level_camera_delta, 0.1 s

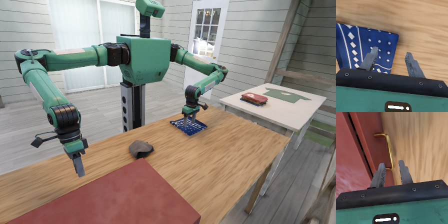R -285 475 441, 22 94 -25, -63 33 71, 30. L 172 509 906, 3 100 4, -76 5 -65, 61. Base. Camera 1391, 3 44 90, 100 -7 0

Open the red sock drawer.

R499502497499502500500 L500500501 B500500500
